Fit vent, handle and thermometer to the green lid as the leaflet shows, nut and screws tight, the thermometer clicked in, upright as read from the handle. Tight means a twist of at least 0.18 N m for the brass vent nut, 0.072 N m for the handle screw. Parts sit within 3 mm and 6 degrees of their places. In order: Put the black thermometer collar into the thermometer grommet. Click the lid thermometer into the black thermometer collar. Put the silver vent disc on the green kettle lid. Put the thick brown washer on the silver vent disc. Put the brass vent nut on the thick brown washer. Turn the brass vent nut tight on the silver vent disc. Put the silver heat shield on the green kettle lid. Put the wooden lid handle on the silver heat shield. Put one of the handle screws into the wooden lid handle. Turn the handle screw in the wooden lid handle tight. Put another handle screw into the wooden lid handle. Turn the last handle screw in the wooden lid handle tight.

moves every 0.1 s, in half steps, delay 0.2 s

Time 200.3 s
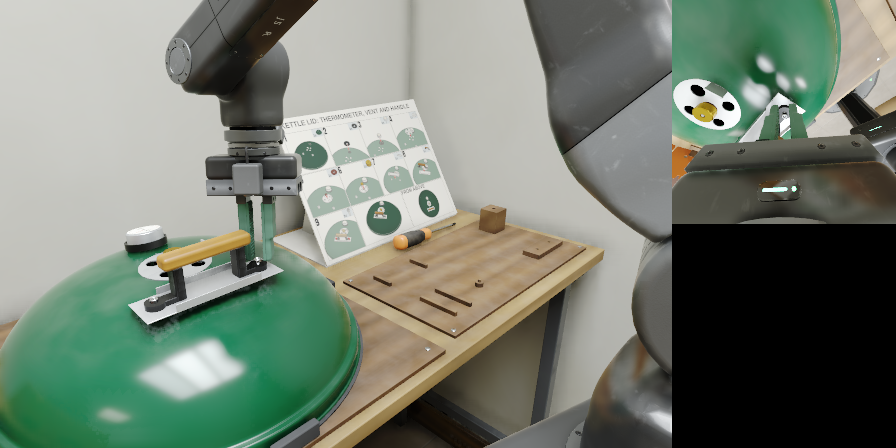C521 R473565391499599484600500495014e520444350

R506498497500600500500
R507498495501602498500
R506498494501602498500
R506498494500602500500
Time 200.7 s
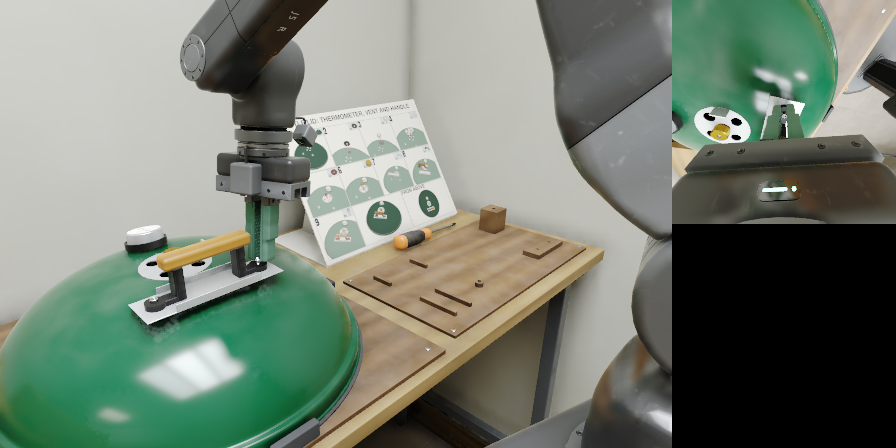C521 R474565391491599486584500446008e524442349

R503498495500602500500
R503498495500596500510
R502498496500560500506
R500498500499512502500
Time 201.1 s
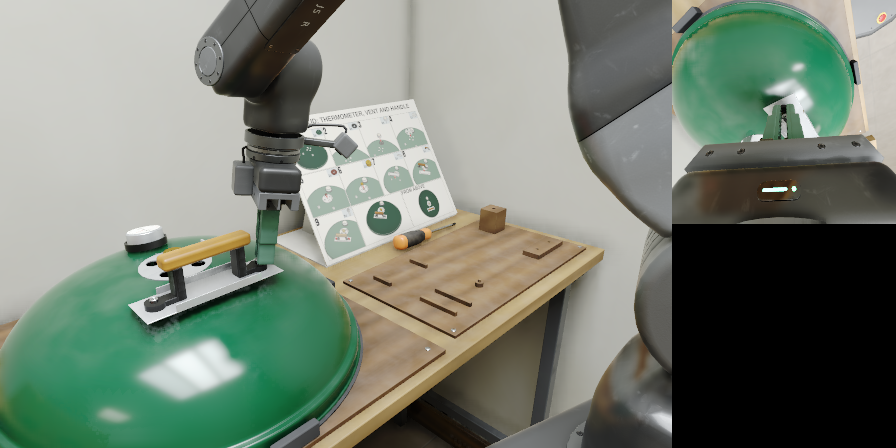C521 R475565390485599497521500402008e527440344

R501500503497458501500
R500500504498418499500
R500500504500400500500
R500498504500396500500
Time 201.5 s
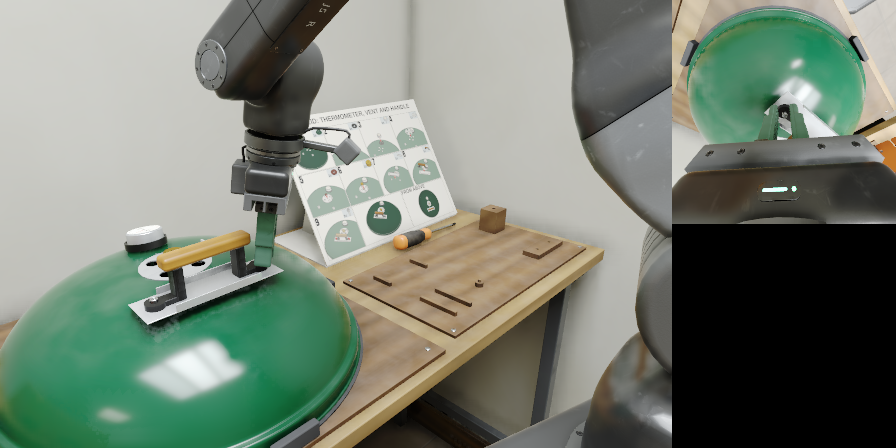C521 R475565390484599498509500400014e528439344

R498498504500396500500
R496500503500398500500
R496498503499398502500
R497498501499404502487
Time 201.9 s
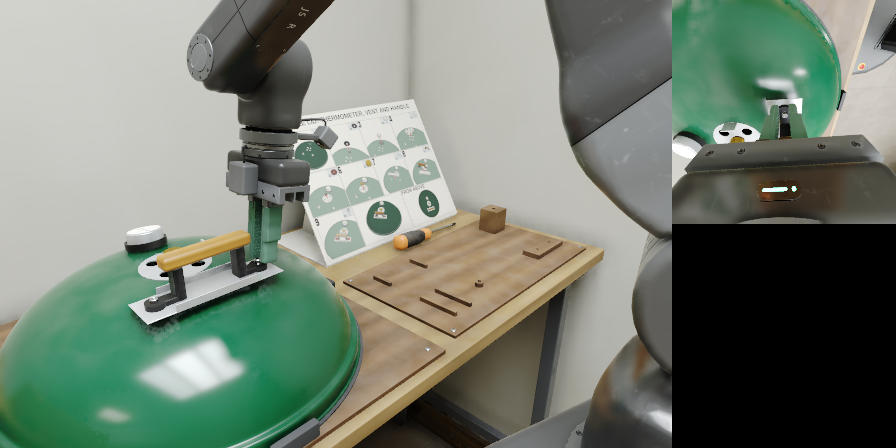C521 R474565391490599488577500436014e524442348

R498498499500440500500
R501500498500488500500
R505500498500542500500
R508500498502584501500
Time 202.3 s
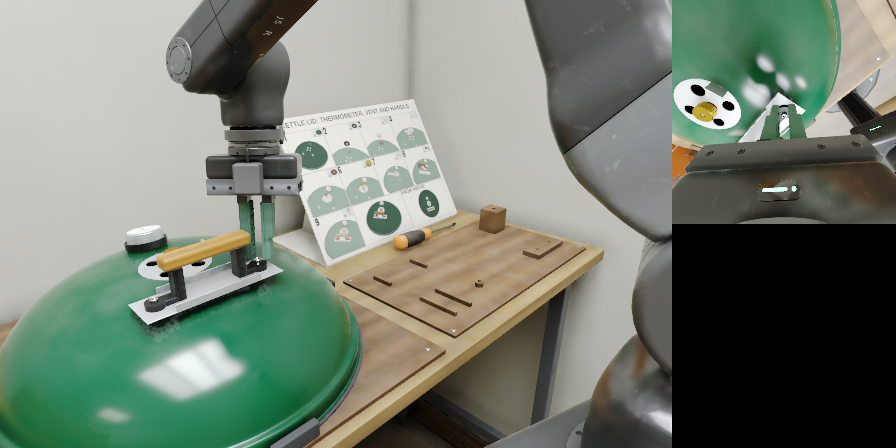C521 R473565391500599484600500495008e520444350

R507500495502600501500
R507500495500602500500
R506500494498602499500
R504500493498604499500
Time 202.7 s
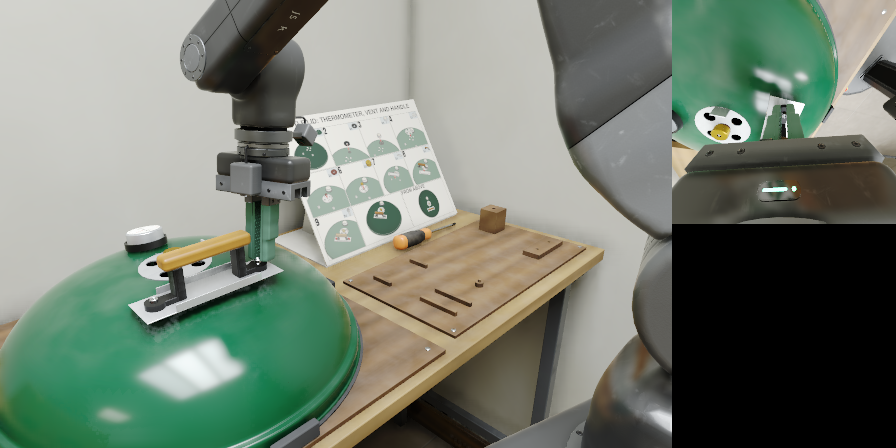C521 R474565391491599487584501446008e524442348

R503500495500604500500
R501500494500594500510
R499500497498558499507
R500500500498512499500
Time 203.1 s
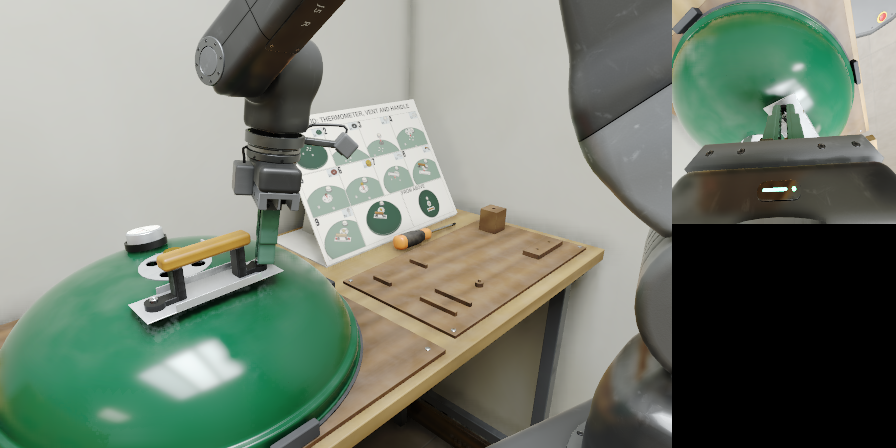C521 R475565390485599497521501402008e527440344

R500500504500458500500
R500500504499418502500
R500498504499402502500
R498498504500398500500
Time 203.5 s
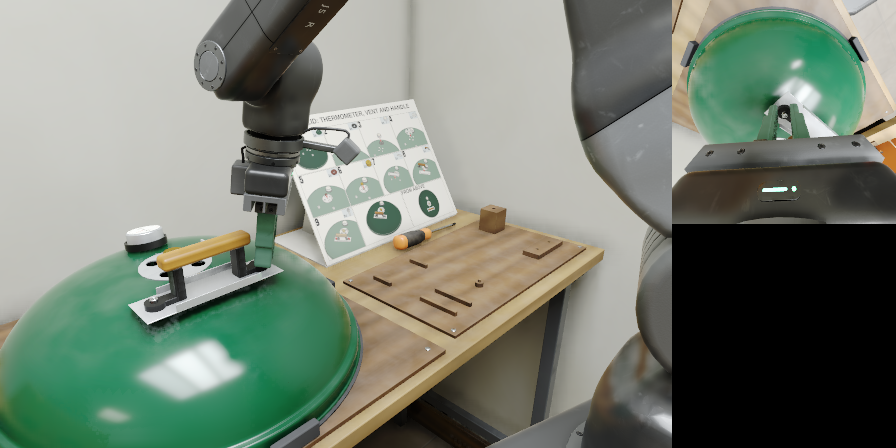C521 R475565390485599499510500400014e527439344

R498498504500396500500
R498500504500396500500
R496498503500396500500
R496498500500404500486
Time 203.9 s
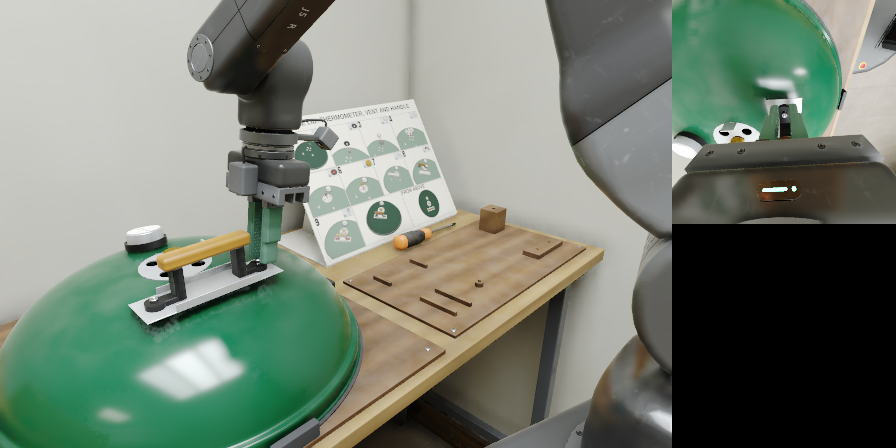C521 R474565391490599488576500435015e524442348

R498498499500442500500
R503500499500488500500
R505500498500540500500
R508500498500584500500
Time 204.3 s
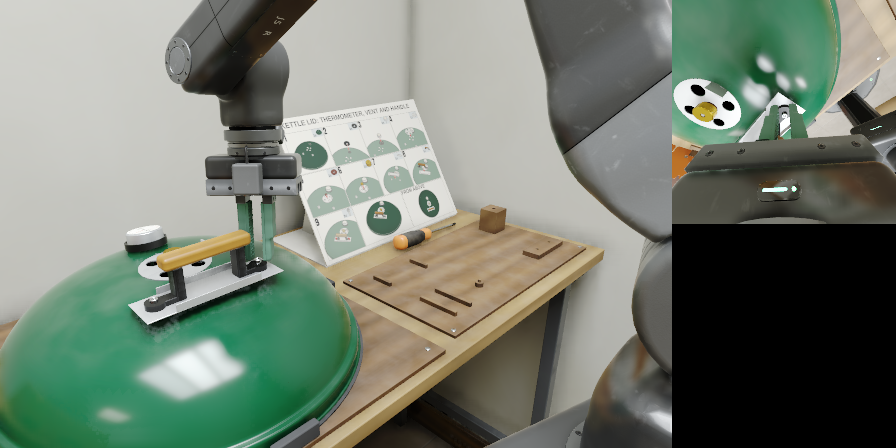C521 R473565391500599484600500494008e520444350

R508500498500602500500
R507500495500602500500
R506500494500602500500
R505500496501602498500
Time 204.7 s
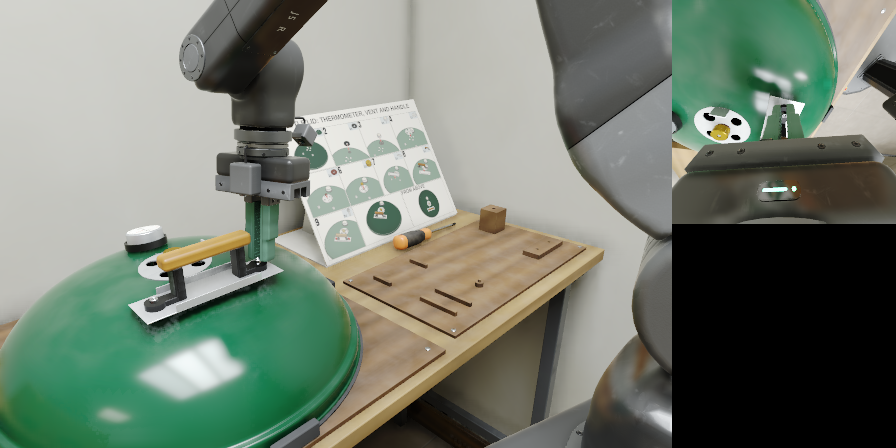C521 R474565391491599487584500446008e524442349

R503500495501602498500
R503500495500596500510
R502500496499560502506
hold
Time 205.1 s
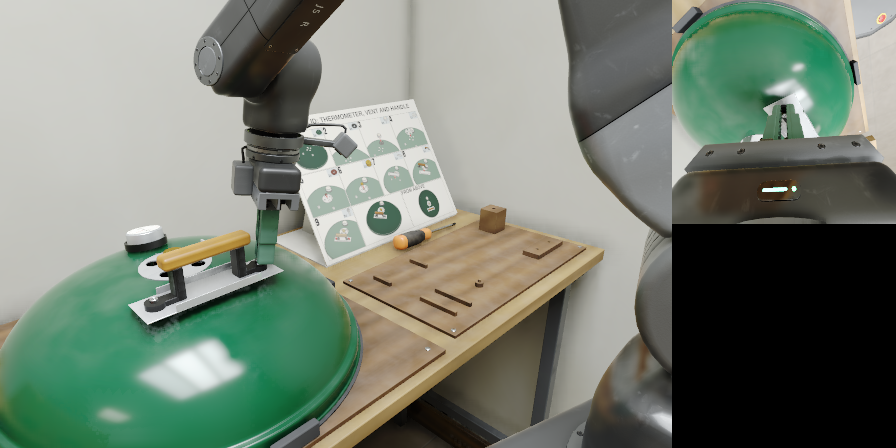C521 R475565390485599497521500402008e527440344

hold
hold
hold
hold
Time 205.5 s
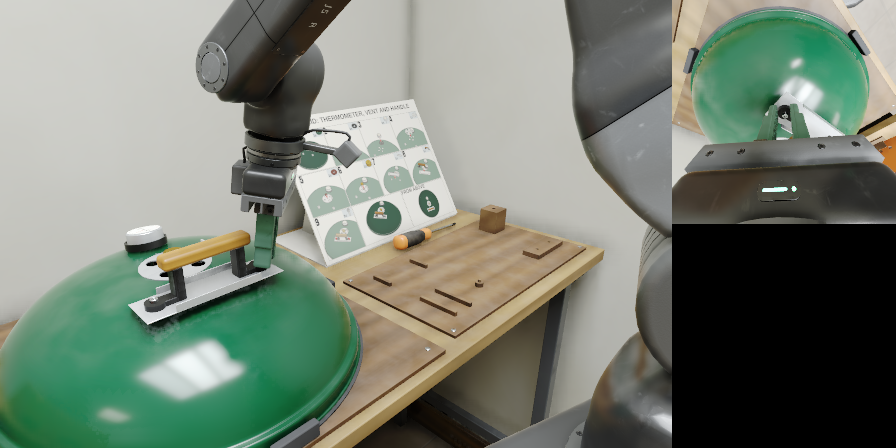C521 R475565389484599501495500400018e528439343

hold
R501498503500456500500
R500498504500414500500
R499500506500400500500
R498500504500396500500
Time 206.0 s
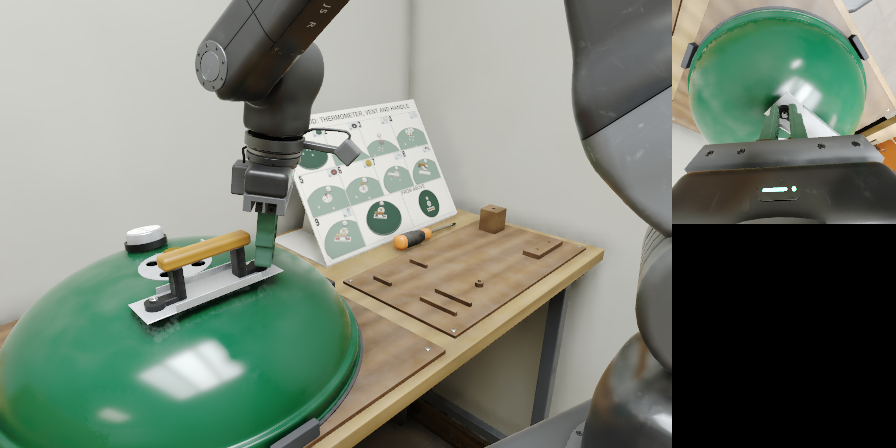C521 R475565390484599499509500400014e528439344

R498498504500396500500
R498498504500398500500
R497500501500398500500
R496500500500404500486
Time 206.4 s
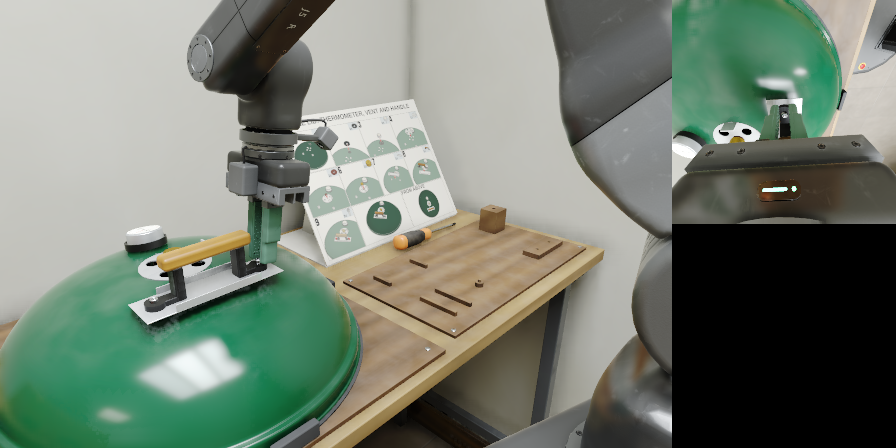C521 R474565391490599488576500436014e524442348

R497498501500440500500
R503498499499486502500
R506500497500542500500
R508500498500584500500
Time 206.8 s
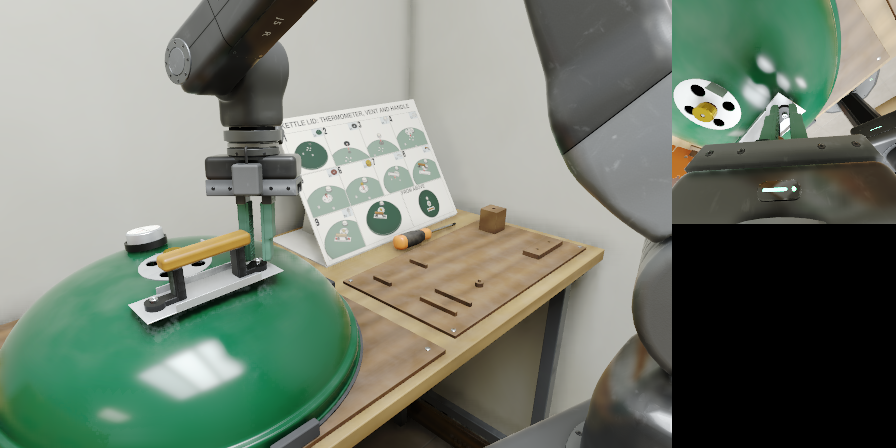C521 R473565391500599484600500495014e520444350

R507500495500600500500
R507500495500604500500
R506500494500604500500
R506500494500602500500
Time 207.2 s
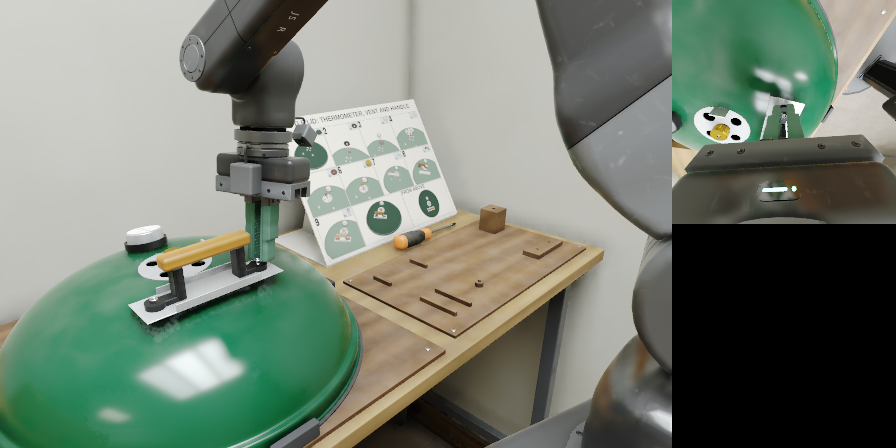C521 R474565391492599487585500447008e523442349

R503500495500602500500
R501500494500596500510
R501500498500558500506
R500500500498512499500
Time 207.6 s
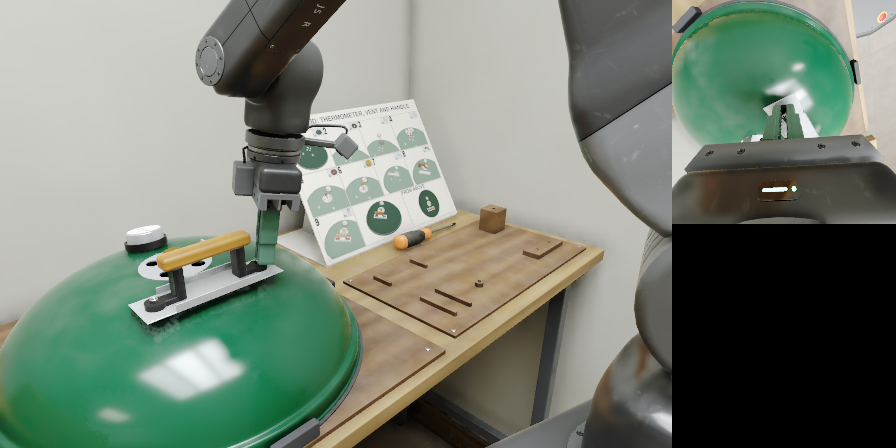C521 R475565390484599497521500402008e527440344

R499500502498460499500
R500498504500418500500
R502498505500400500500
R500498504500396500500
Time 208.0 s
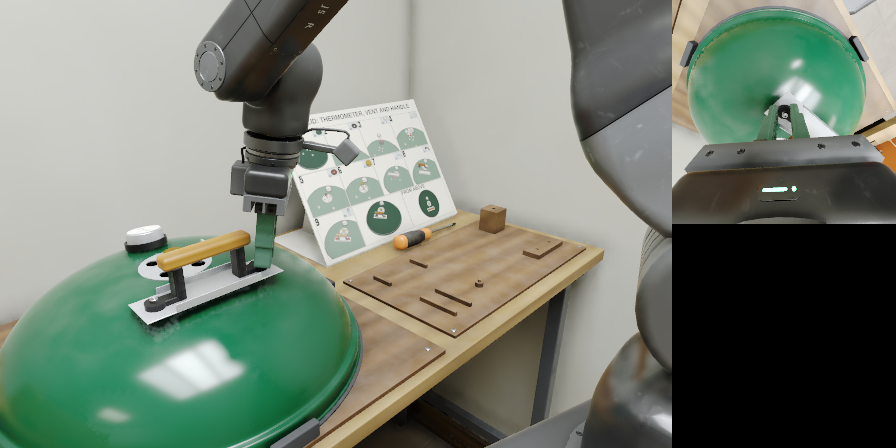C521 R475565390485599499509500400015e527439344

R498498504500396500500
R496500503499398502500
R496500503499398502500
R497498501500404500487
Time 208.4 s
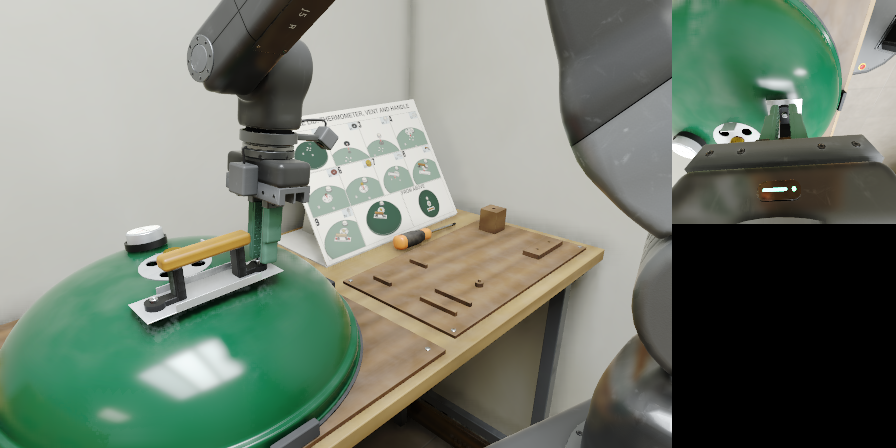C521 R474565391490599488576500436014e524442348

R498498499500440500500
R501498498500486500500
R505500498500542500500
R508498498500584500500
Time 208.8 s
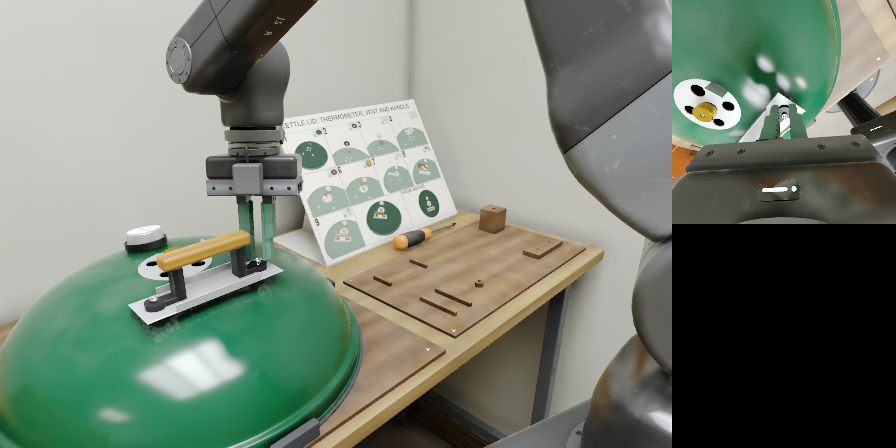C521 R473565391499599484600500495014e520444350

R507498495500600500500
R507498495500602500500
R506498494500602500500
R506498494501602498500
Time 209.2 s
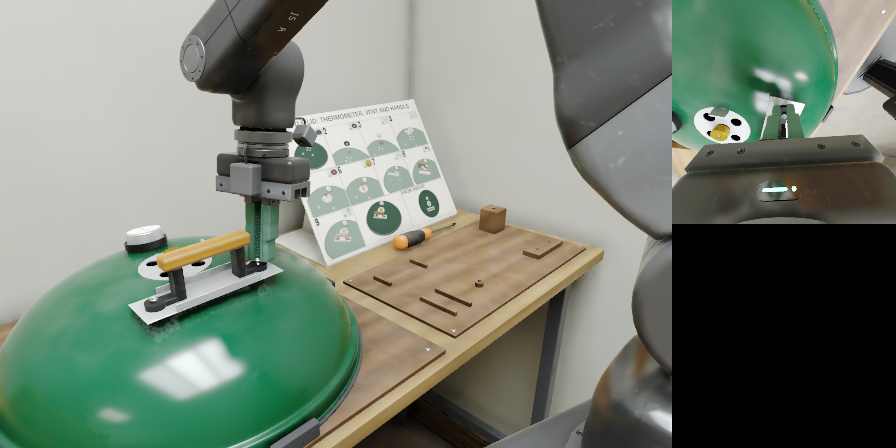C521 R474565391491599487584500446008e523442349

R503498495500602500500
R501500494500596500510
R501498498500560500506
R500498500499512502500
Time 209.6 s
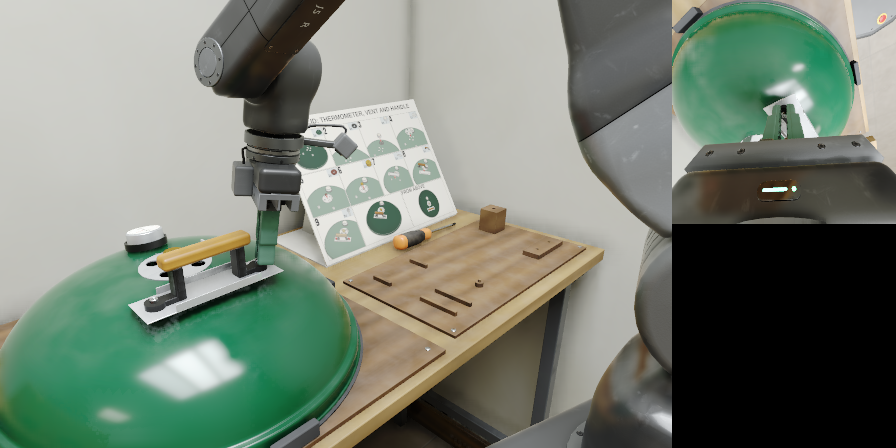C521 R475565390485599497522501402008e527440344

R500498504497458501500
R500500504498418499500
R500500504500400500500
R498498504500396500500
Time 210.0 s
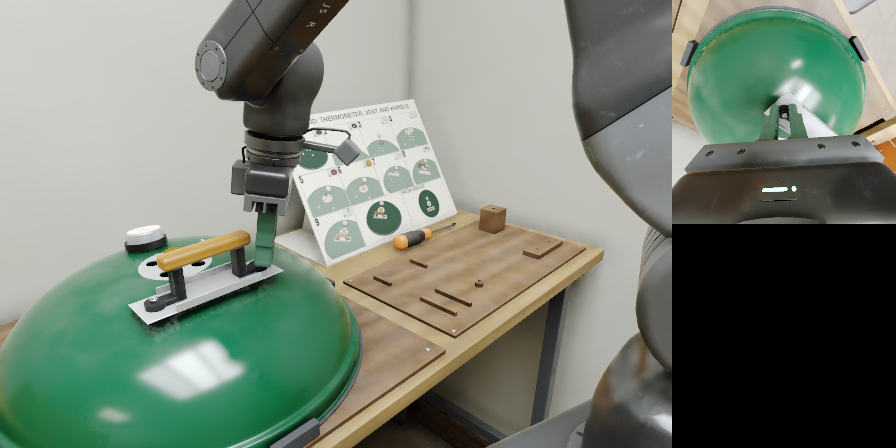C521 R475565390484599499509500400014e527439344

R498498504500398500500
R498500504499398502500
R496498503499396502500
R497500501500404500486
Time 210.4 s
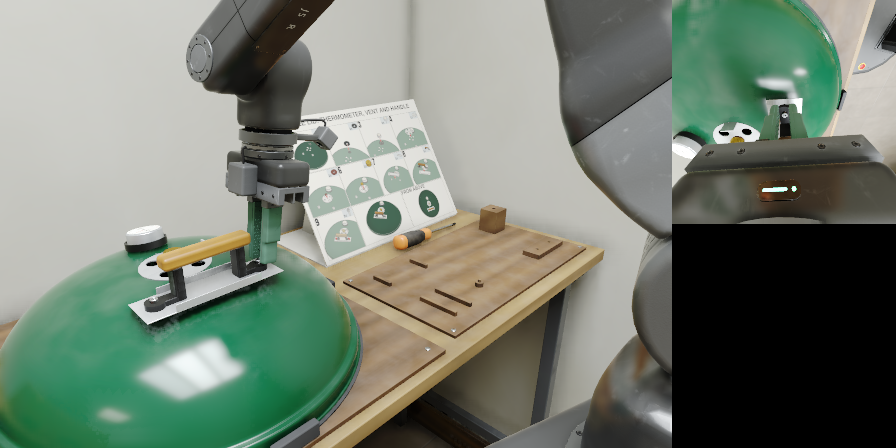C521 R474565391490599488576500435014e524442348

R498500499500442500500
R501498498500488500500
R505498498500540500500
R508498498500582500500
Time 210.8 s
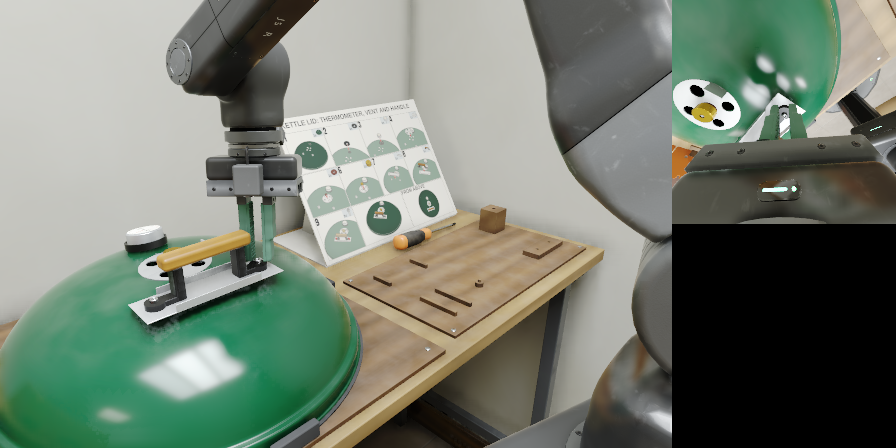C521 R473565391499599484600500494009e520444350

R507498495500600500500
R507498495500604500500
R506498494500604500500
R505498496500602500500
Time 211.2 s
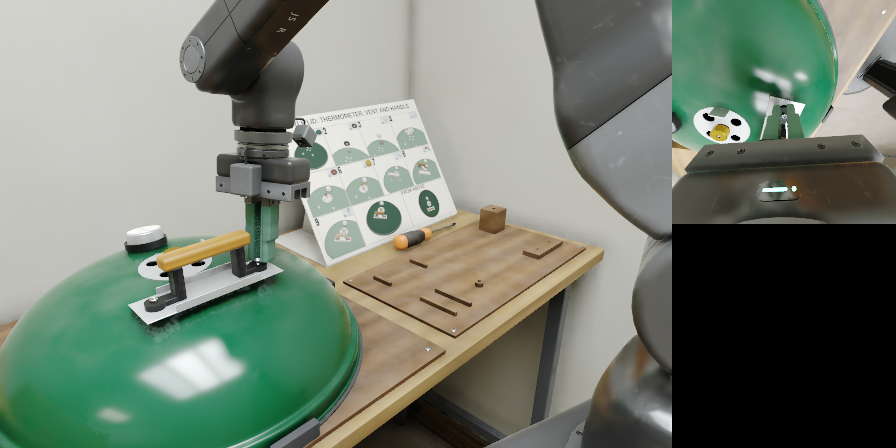C521 R474565391491599487584500446008e523442349

R503498495500602500500
R501498494498594499510
R501498498498558499506
R500498500500514500500
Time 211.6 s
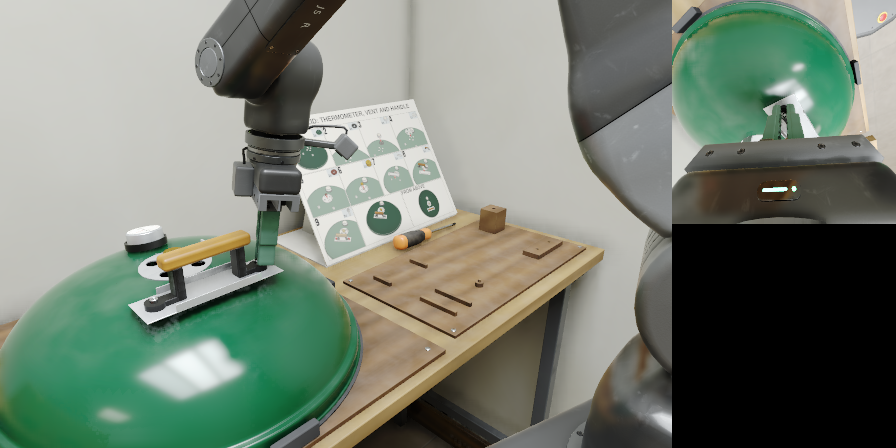C521 R475565390485599497521501402008e527440344

R500498504500460500500
R499498506499416502500
R500500504499400502500
R500500504500398500500
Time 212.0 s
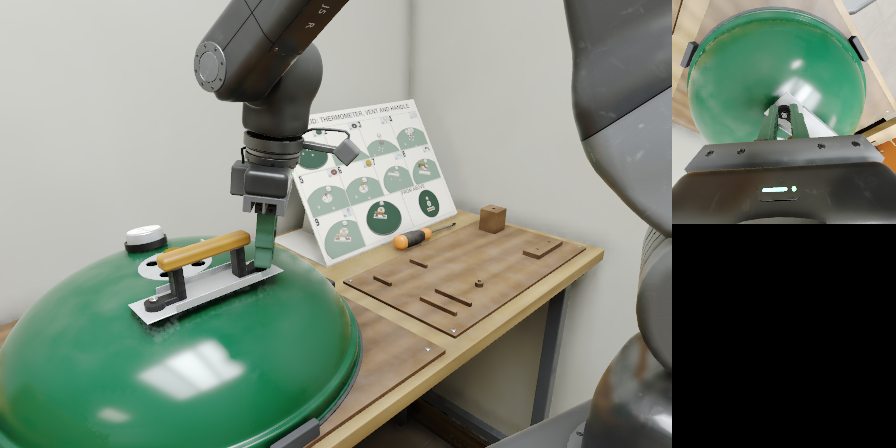C521 R475565390485599499509500400017e527439344

R498498504500396500500
R496498503500396500500
R497498501500398500500
R497500501500404500486
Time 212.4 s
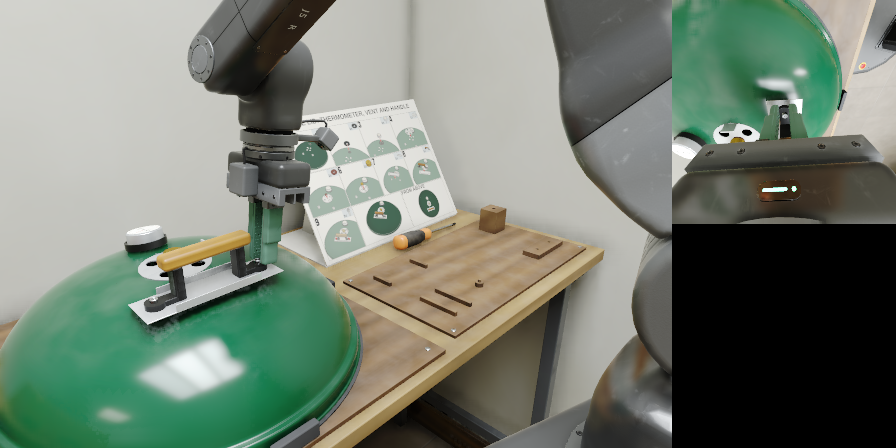C521 R474565391490599488576500435014e524442348

R497500501500440500500
R501498498500488500500
R506498497500542500500
R508498498500582500500
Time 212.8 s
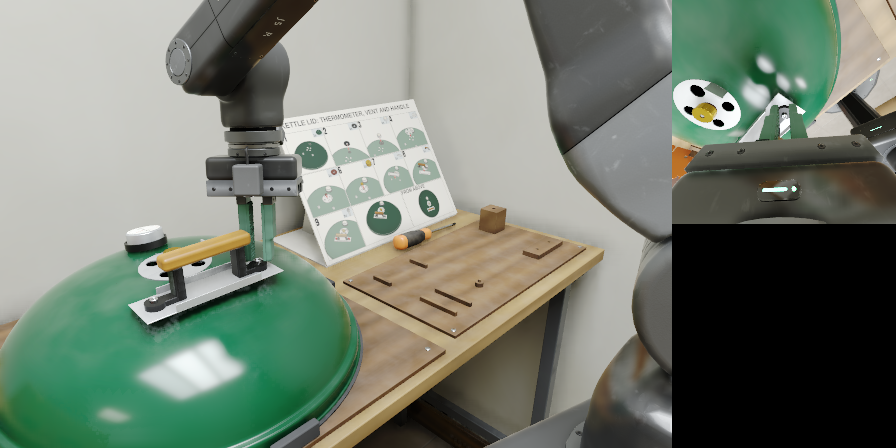C521 R473565391499599485600500495014e520444350

R508498498500600500500
R507498495500604500500
R506498494502602501500
R505500496500602500500
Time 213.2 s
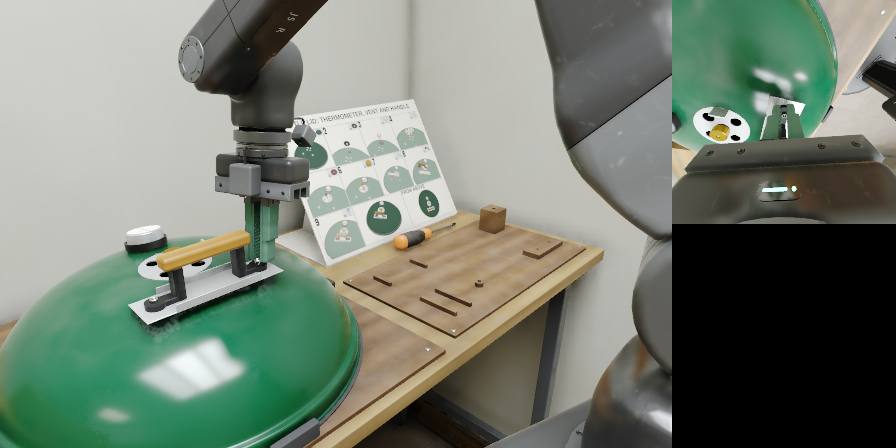C521 R474565391492599487584500446008e523442349

R503500495500602500500
R503498495500596500510
R502498496500560500506
hold
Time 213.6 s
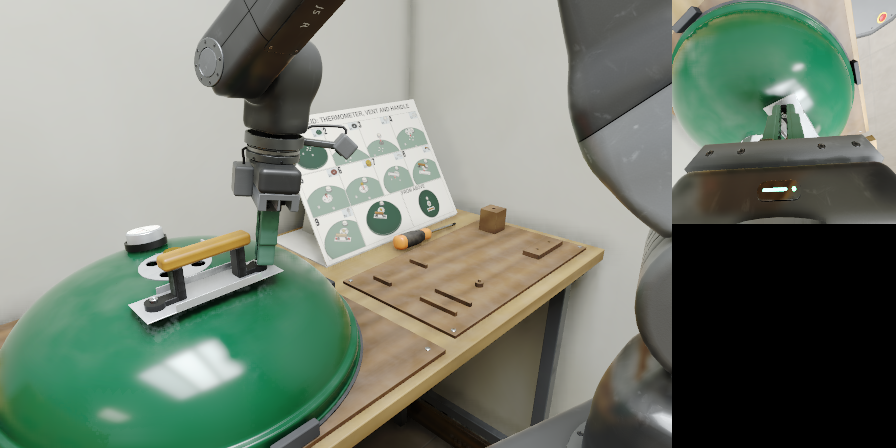C521 R475565390485599497521501402008e527440345

hold
hold
hold
hold
hold
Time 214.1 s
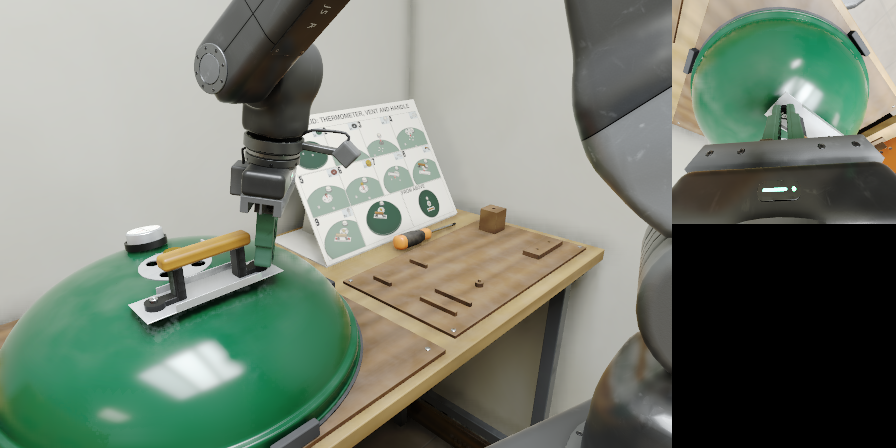C521 R475565389485599501495500400008e528439343

hold
hold
hold
R501500503500456500500
R500500504499414502500
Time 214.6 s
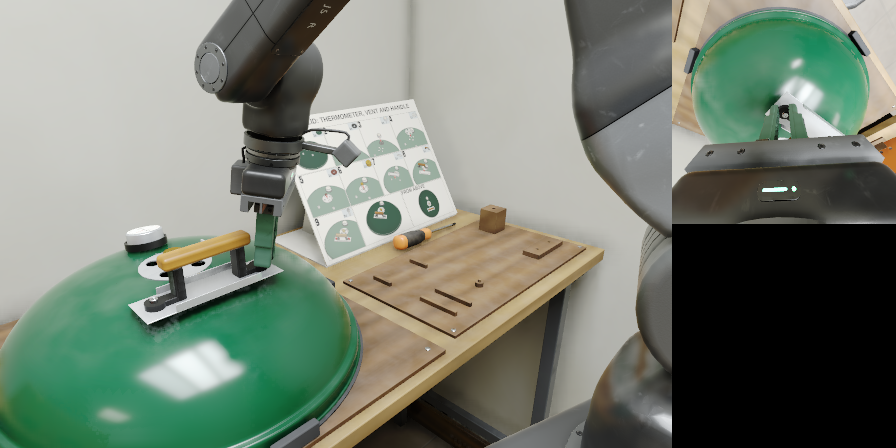C521 R475565389485599501495500400014e528439343

R500500504497400501500
R500498504500398500500
R498498504500396500500
R496500503500396500500
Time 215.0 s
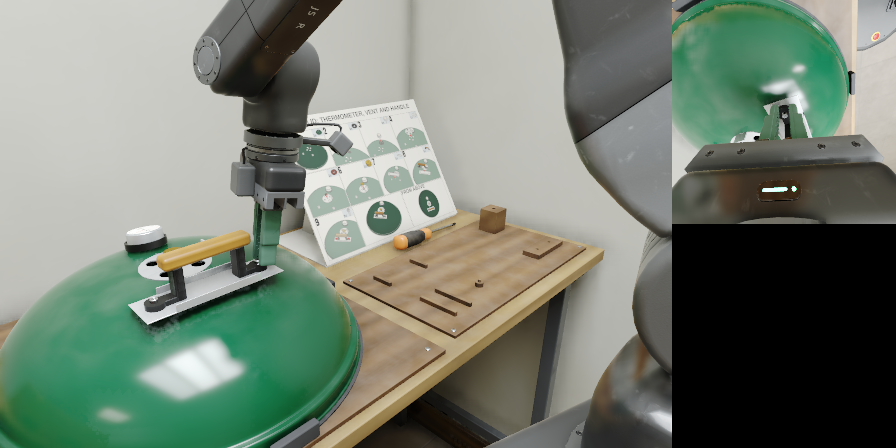C521 R475565390487599491554500416014e526441346

R496500503500398500500
R497498501500404500486
R498498499500440500500
R501498498499488502500
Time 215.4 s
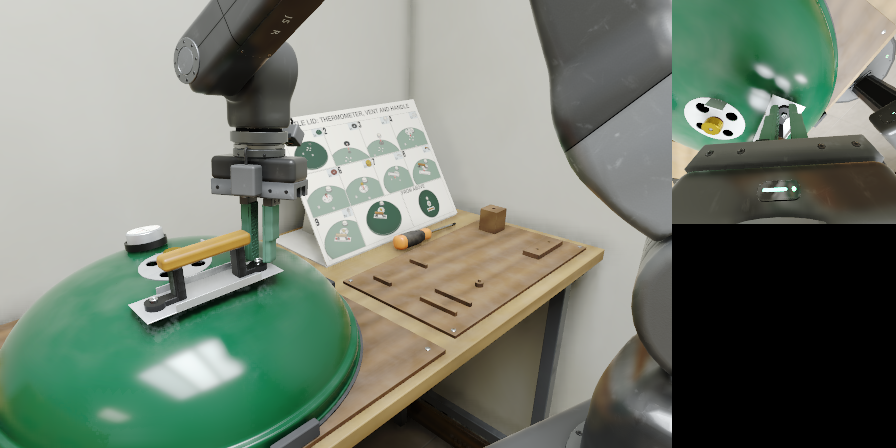C521 R474565391497599485598500478014e522443350

R505498498500542500500
R508498498502582501500
R508498498502600501500
R506498497500604500500
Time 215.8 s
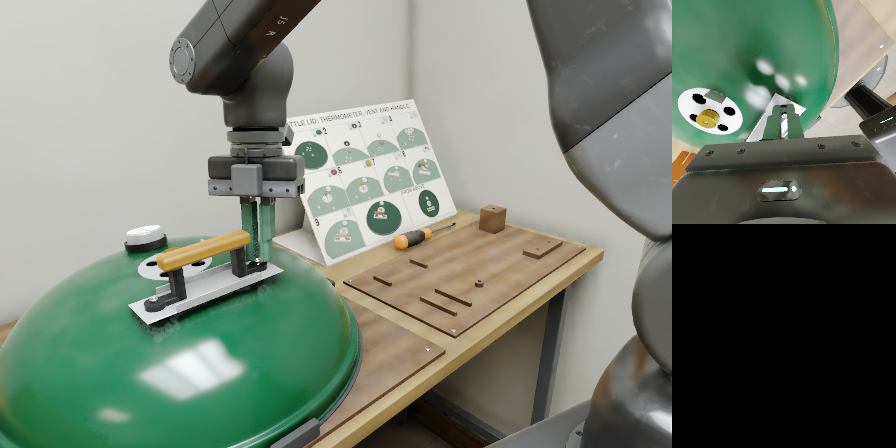C521 R474565391496599485596500473008e521444350

R506498497498602499500
R505498496500602500500
R503498495500602500500
R503498495500596500510
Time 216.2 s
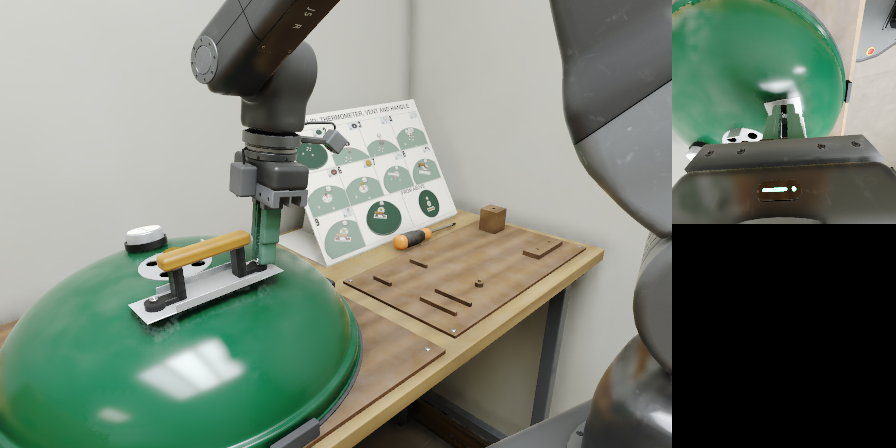C521 R475565390486599492549500413008e526441347

R502498496500560500506
R502498501500512500500
R501498503498458499500
R501500503498418499500
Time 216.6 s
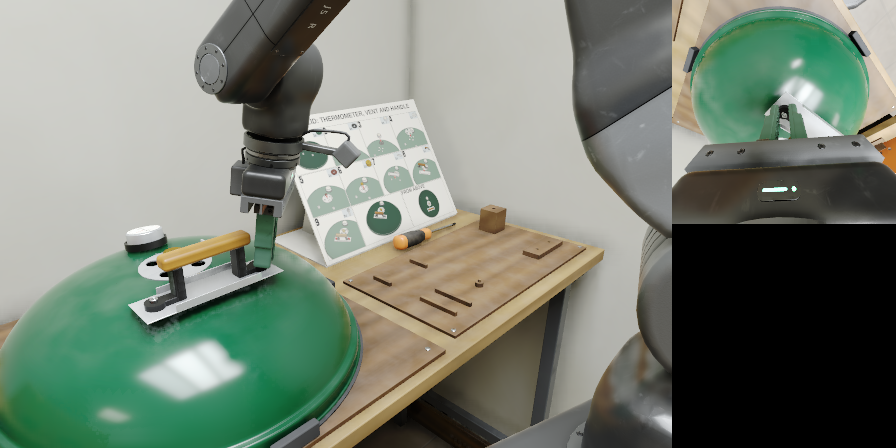C521 R475565389484599501496501400018e528439343

R500500504497400501500
R500500504499398502500
R498498504500398500500
R496498503500396500500
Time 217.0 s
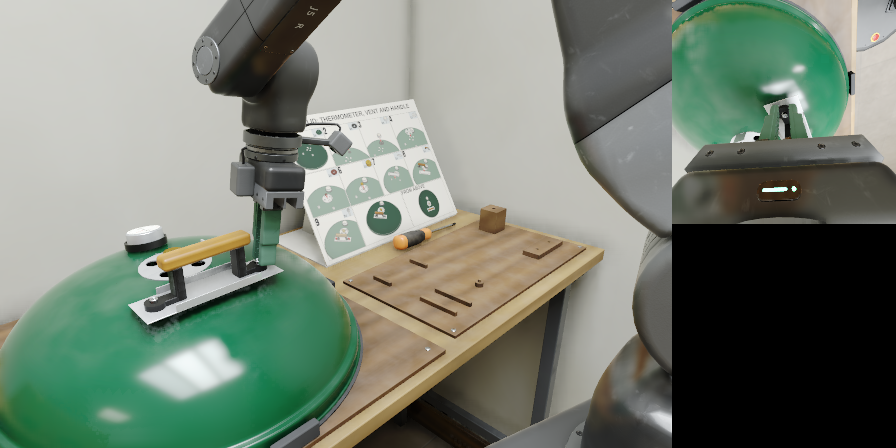C521 R475565391487599491554500416014e526441346

R496498503499396502500
R497500501499404502486
R498500499500440500500
R501498498502488501500
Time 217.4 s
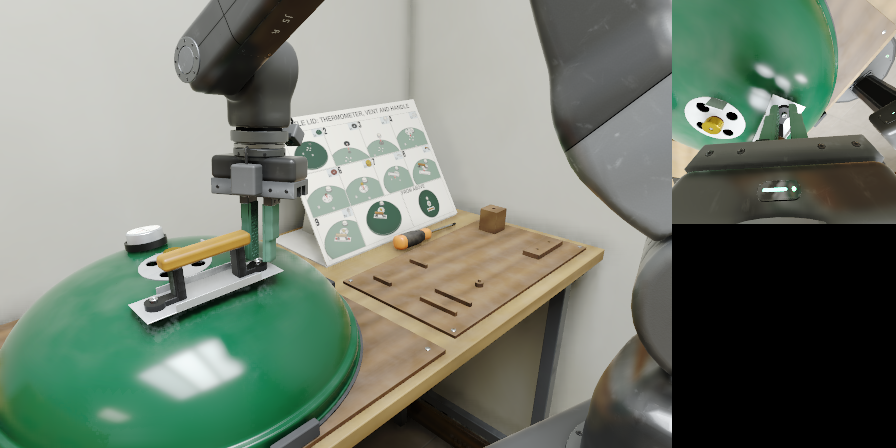C521 R474565391497599484598500479014e522443350

R505498498502542501500
R508498498500584500500
R507498495500600500500
R507498495500602500500
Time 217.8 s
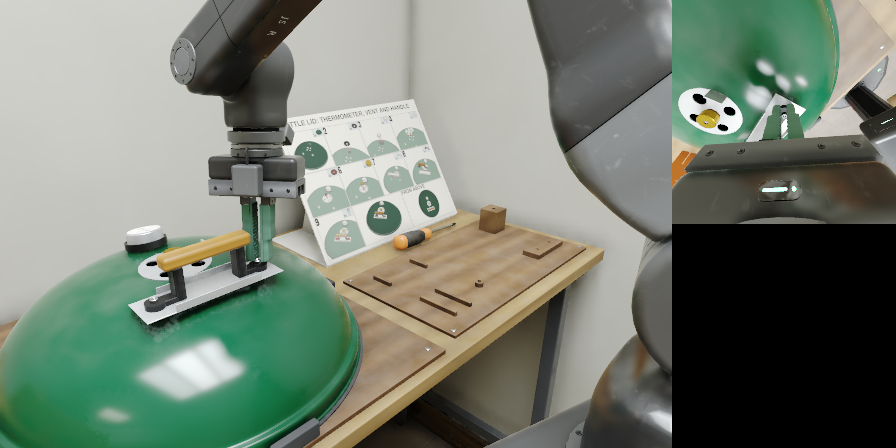C521 R474565391496599485596500473008e521444350

R506498494500602500500
R506498494500602500500
R503498495498602499500
R501498494498596499510
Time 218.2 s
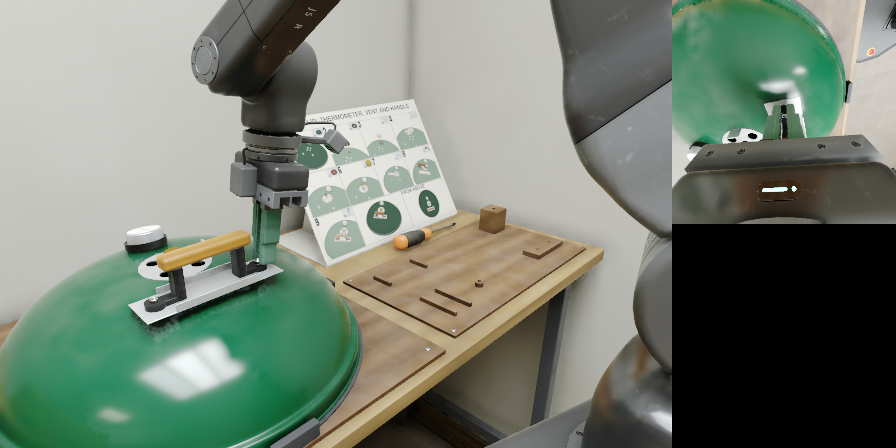C521 R475565390486599493549501413008e526441347

R501498498499560502506
R500498500499512502500
R501500503500458500500
R500500504500418500500
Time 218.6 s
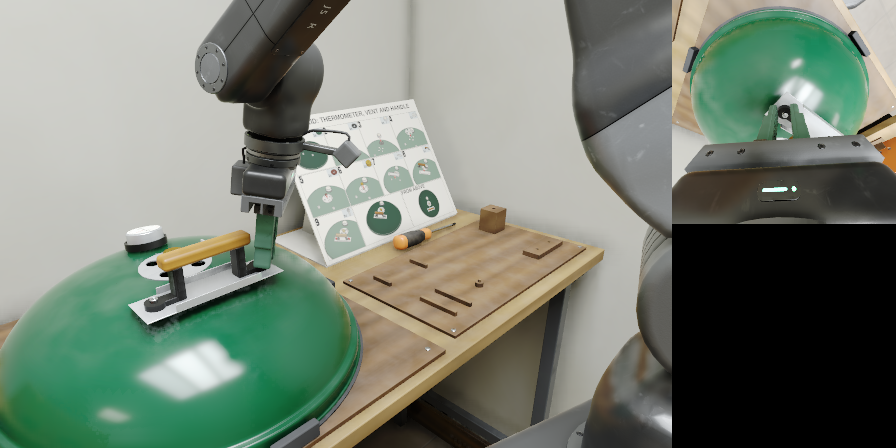C521 R475565390484599501496500400018e528439343

R500500504498400499500
R498498504500398500500
R498498504500398500500
R498498504500396500500
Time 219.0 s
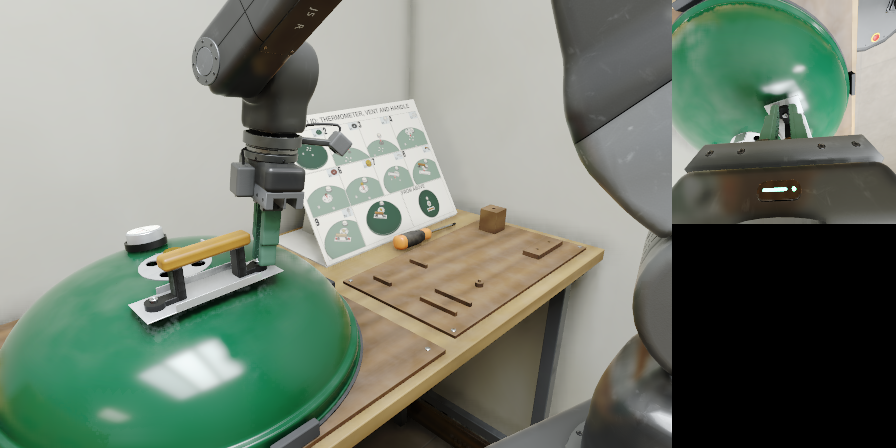C521 R474565391487599492554500416014e526441346

R496500503499396502500
R497500501499404502486
R498498499500442500500
R501498498500488500500
